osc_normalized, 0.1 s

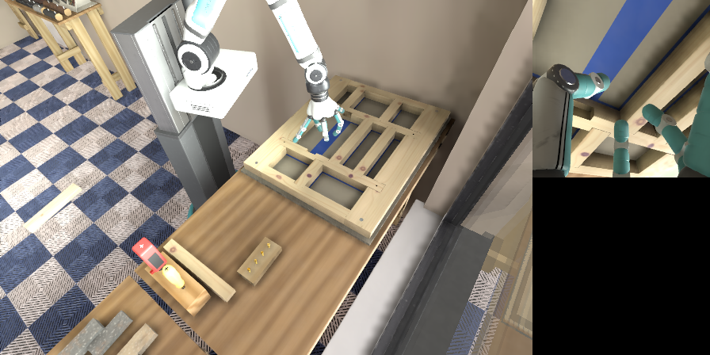R 493 47 99, 18 -3 -98, 80 -58 17, 50, tips 0 -33 147, 112 -36 129, 19 27 147, -19 27 147, -113 -36 129. Base. Camera 689 -799 900, -32 55 -77, 92 37 -11

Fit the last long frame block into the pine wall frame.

[-0.023, -0.113, -0.005, -0.012, -0.023, -0.048, 0.37, 0.000, 0.000, 0.000, 0.000, 0.000, 0.000, 0.000, 0.000, 0.000, 0.000, 0.000, 0.000, 0.000, 0.000, 0.000, 0.000, 0.000, 0.000]
